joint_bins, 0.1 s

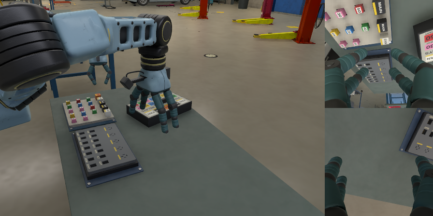R joints 26 121 -18 123 -61 84 110, 332 -396 274, 0 0 -100, 0 100 0, 112, tips 19 -66 131, 19 66 131, -19 66 131, -19 -66 131. L joints 110 40 -125 81 -47 71 -3, 506 179 155, -19 -34 -92, 88 -48 0, 35, tips 19 26 131, 19 -26 131, -19 -26 131, -19 26 131. Torso joints 710. Base. Camera -57 -840 599, 61 64 -46, 73 -68 2

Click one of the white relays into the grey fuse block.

128 128 128 128 128 128 128 255 128 128 128 128 128 128 128 128 128 128 128 128 127 133 127 130 129 124 133 82 128 128 128 128 128 128 128 128 128 128 128 128 128 128 128 128
